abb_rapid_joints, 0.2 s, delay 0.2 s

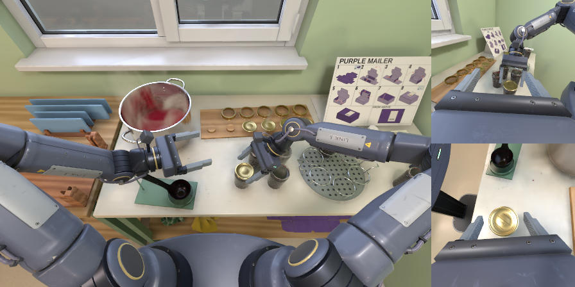R joints 48 55 59 112 141 -49 -73, 393 -105 115, -14 59 -80, 97 23 0, 86. L joints 30 30 22 135 90 51 11, 387 42 253, 36 -92 -15, -93 -36 0, 96. Torso joints 572. Base. Head 0 54. Camera 45 0 755, 58 0 -81, 0 -100 0
T_ROB_R: MoveAbsJ [48.4,55.1,58.7,112.0,140.8,-49.1,-72.5], vmax, fine, tool0;
T_ROB_R: g_MoveTo 85.8;
T_ROB_L: MoveAbsJ [30.2,29.6,21.5,135.0,90.5,50.7,10.7], vmax, fine, tool0;
T_ROB_L: g_MoveTo 95.9;
Set_torso [571.9];
Set_base [0.0,0.0,0.0];
Set_head [0.0,54.5];

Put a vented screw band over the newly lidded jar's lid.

T_ROB_R: MoveAbsJ [48.5,54.5,59.6,112.1,141.5,-49.8,-72.4], vmax, fine, tool0;
Set_head [0.1,54.4];
